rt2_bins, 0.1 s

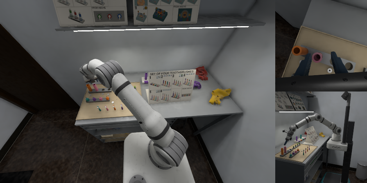R 648 513 148, 40 17 -90, 40 -92 1, 46. Base. Camera 0 145 759, 63 -4 -77, -7 -100 0

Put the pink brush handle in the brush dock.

0 128 129 128 128 128 128 148 128 128 128
